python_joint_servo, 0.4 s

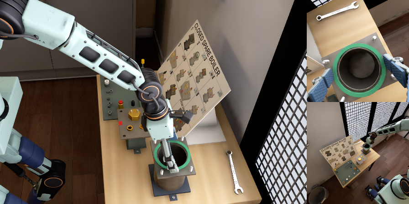R joints 37 37 31 103 -33 29 18, 600 -122 926, 32 -3 -95, -10 -100 0, 109. Torso joints 360. Base. Camera 458 -718 1735, 8 71 -70, 100 -7 5
arm.servo_j([0.645, 0.645, 0.544, 1.790, -0.569, 0.513, 0.313])
arm.gripper.move(0.109)
torso.move(0.360)
base.move(0.000, 0.000, 0.000)

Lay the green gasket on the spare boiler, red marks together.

arm.servo_j([0.639, 0.651, 0.536, 1.792, -0.574, 0.503, 0.317])
arm.gripper.move(0.105)
